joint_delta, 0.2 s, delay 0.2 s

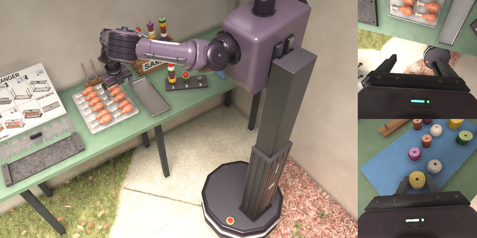R joints 45 44 -99 87 -25 -72 -26, 464 -304 28, 48 -52 -71, -73 -68 0, 45. L joints -39 122 17 100 -60 20 121, 452 430 293, 0 0 -100, 0 -100 0, 110. Torso joints 946. Base. Camera -533 803 1245, 54 -37 -76, -63 -77 -7

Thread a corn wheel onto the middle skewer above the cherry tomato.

R493519530533474483500491 L501500500501500500500500 B500500500
